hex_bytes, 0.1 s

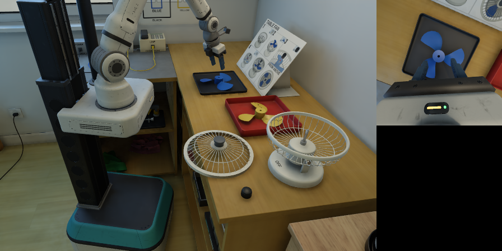R 157 520 1257, 27 94 19, 59 0 -81, 58. Base. Camera 630, 1 58 81, 100 -2 0

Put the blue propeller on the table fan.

8197FB85080080080078F800800800
